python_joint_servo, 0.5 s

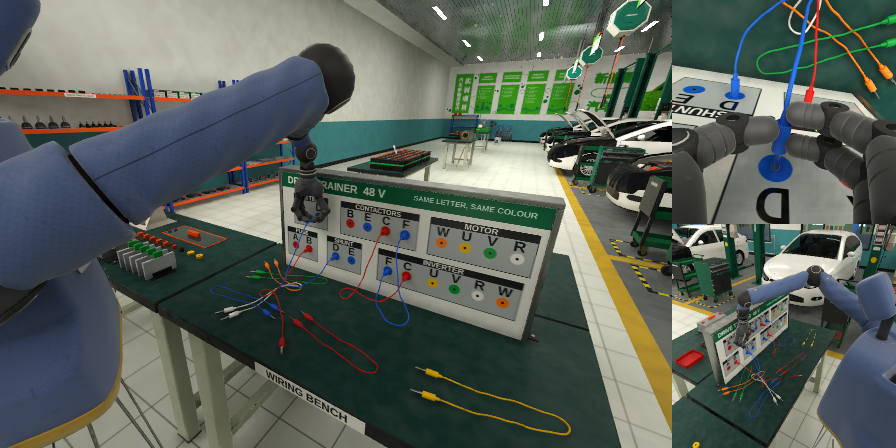R joints 115 -5 -111 80 -67 22 56, 790 262 256, 10 6 -99, -51 86 0, 5, tips 0 -16 159, 15 11 160, -15 12 161. Torso joints 719. Base. Camera 257 -688 642, 53 78 -34, 83 -56 1
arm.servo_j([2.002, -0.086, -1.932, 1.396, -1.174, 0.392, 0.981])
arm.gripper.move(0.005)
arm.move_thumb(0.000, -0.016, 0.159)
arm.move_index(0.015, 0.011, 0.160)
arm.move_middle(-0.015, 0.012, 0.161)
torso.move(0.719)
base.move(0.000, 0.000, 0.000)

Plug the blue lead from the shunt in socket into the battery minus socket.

arm.servo_j([1.998, -0.128, -1.966, 1.295, -1.165, 0.432, 0.929])
arm.gripper.move(0.000)
arm.move_thumb(0.000, 0.004, 0.146)
arm.move_index(0.015, -0.004, 0.151)
arm.move_middle(-0.015, -0.006, 0.151)
